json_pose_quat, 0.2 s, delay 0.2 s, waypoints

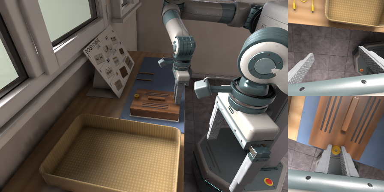R 512 70 827, 0 0 -100, -4 -100 0, 25. L 503 486 975, 0 0 -100, 0 -100 0, 128. Base. Camera 704 732 1351, -5 -80 -60, -100 6 0
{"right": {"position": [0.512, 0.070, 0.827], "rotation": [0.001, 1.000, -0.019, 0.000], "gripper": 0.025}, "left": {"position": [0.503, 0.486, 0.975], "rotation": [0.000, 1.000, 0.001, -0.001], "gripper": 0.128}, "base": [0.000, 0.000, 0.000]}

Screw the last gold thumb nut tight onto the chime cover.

{"right": {"rotation": [0.001, 1.000, -0.024, 0.000], "gripper": 0.037}, "left": {"position": [0.503, 0.486, 0.974], "rotation": [0.000, 1.000, 0.001, 0.000]}, "base": [0.001, 0.000, 0.000]}
